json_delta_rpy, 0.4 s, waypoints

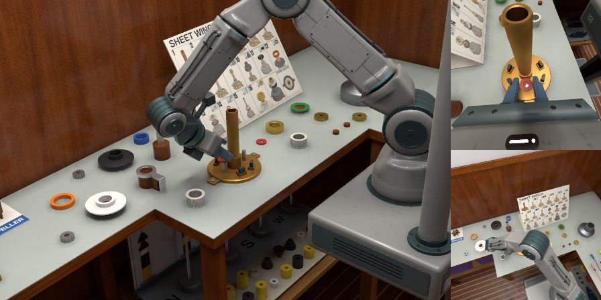R 444 180 60, -4 -70 -71, -100 5 1, 26. Base. Camera -462 1132 806, 60 -64 -49, -74 -67 -4

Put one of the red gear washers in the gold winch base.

{"arm": {"position": {"x": -0.8, "y": 1.2, "z": -3.7}, "rotation": {"roll": 0.0, "pitch": 0.0, "yaw": 0.1}, "grip": 0.15}}
